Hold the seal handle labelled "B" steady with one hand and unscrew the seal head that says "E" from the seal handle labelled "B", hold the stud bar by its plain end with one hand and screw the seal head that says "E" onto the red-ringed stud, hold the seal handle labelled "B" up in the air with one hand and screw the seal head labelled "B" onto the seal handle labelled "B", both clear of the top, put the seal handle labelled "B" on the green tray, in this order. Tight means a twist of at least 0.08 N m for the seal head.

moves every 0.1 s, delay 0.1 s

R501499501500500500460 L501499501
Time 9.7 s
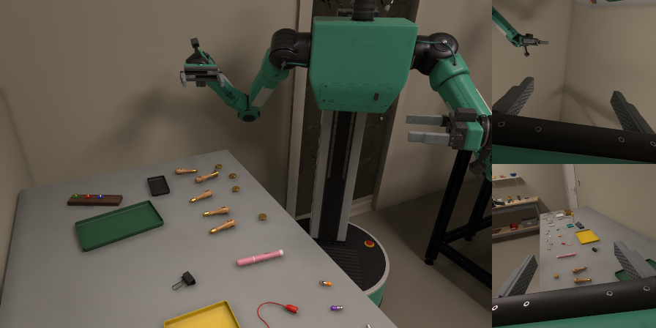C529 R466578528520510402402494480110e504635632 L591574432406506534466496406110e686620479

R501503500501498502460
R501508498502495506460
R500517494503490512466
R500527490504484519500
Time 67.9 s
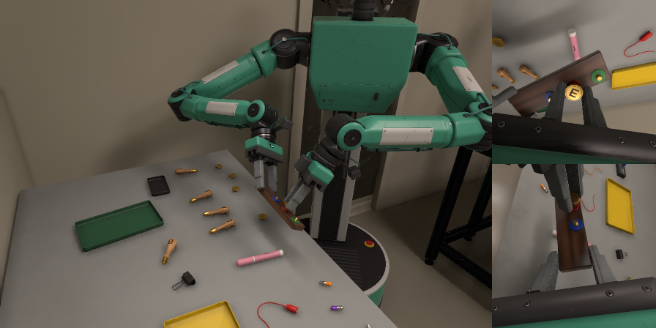C529 R514624443504566425434445448043e448601550 L527624425444581484486471405024e648582457

L501498501468548491500
L501499501468547491500
L501499501468547490500
L502498501468547490500
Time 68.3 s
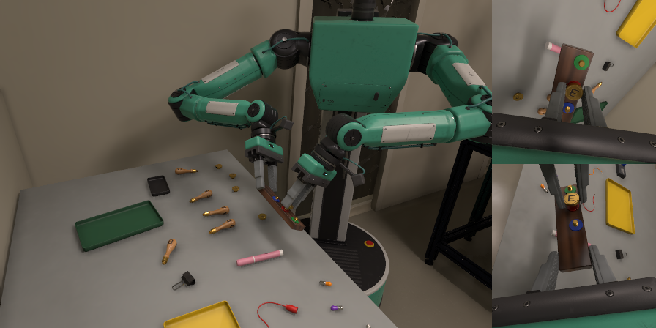C529 R514624443504566425434445448043e448601550 L527623425444581484426442467024e649577456

L501498501467548490500
L501499501468548491500
L501499501468548491500
L502499501469545491500
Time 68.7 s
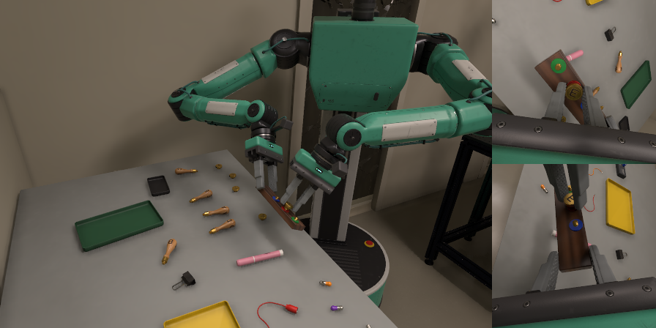C529 R514625443504566425434445448043e448601550 L527624425444581484423456546024e649573455

L502498501480528494500
hold
L501499501499502499500
R501499501500500501500
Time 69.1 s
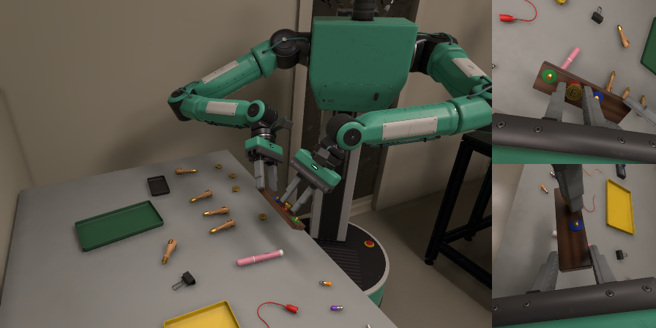C529 R514624443504566425434445448043e448601550 L527623425444581484431465564024e648571455

L502499501
L502499501500499500510
L502499501500499500508
hold
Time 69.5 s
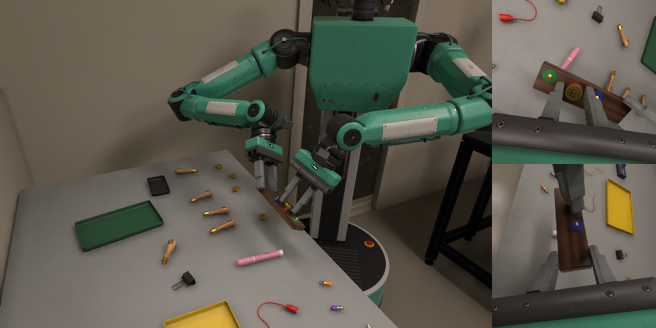C529 R514625443504566425435445448043e448601550 L527623425444581484431465564032e648571455

hold
L501499501502497501500
L501499501512481504500
L501499501524464507500
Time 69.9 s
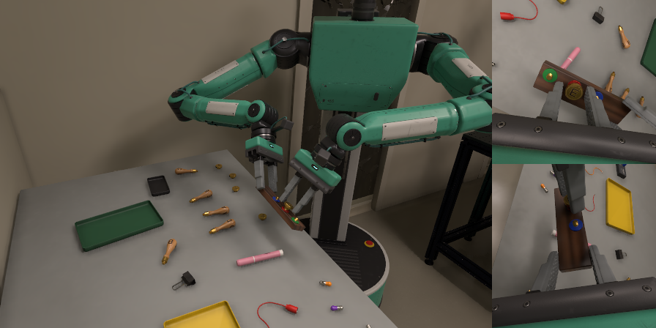C529 R514625443504566425435445448043e448601550 L527624425444581483423456546032e649572455

L501499501531454509500
L501499501533452510500
L501499501533452510500
L501499501533452510500
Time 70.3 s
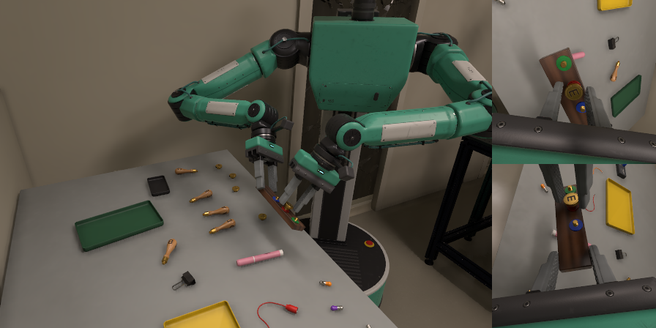C529 R514625443504566425435445448043e448601550 L527624425444581484422442475032e649576455

L501499501532452509500
L501500502532452509500
L501499502532452510500
L501499501532452510500
